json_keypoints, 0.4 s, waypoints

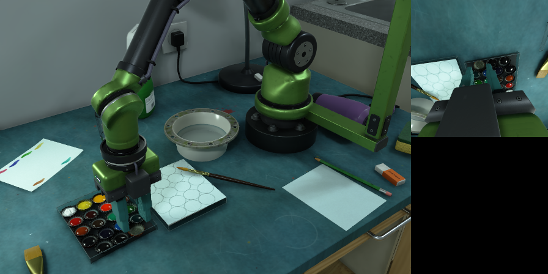R 436 62 34, 0 0 -100, 100 -3 0, 31. Camera 654 544 525, -52 -66 -54, -78 62 -1
{"arm": {"points": [435.8, 62.1, 154.3, 410.2, 62.6, 34.4, 461.3, 61.3, 34.3]}}

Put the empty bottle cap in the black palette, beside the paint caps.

{"arm": {"points": [435.9, 62.1, 169.9, 390.3, 63.0, 49.9, 481.4, 60.8, 49.9]}}
